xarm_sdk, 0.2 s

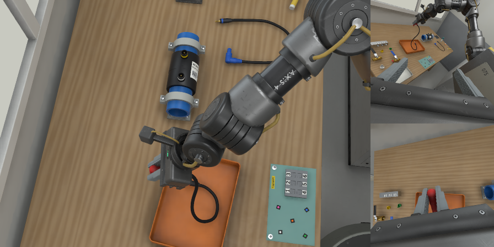R 568 -566 234, 49 -19 -85, -45 -89 -6, 16. L 391 52 423, -8 -93 -36, -96 -3 29, 110. Camera 604 -305 1172, -14 -33 -93, -90 44 -2
right.set_servo_cartesian([567.8, -566.2, 233.9, -176.3, -31.4, -28.7])
right.set_gripper_position(127)
left.set_servo_cartesian([391.5, 52.4, 422.9, 140.5, -62.6, -51.8])
left.set_gripper_position(850)

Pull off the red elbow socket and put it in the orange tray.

right.set_servo_cartesian([547.0, -570.9, 188.0, -173.2, -30.7, -34.5])
right.set_gripper_position(2)
left.set_servo_cartesian([391.2, 52.4, 422.9, 140.5, -62.6, -51.8])
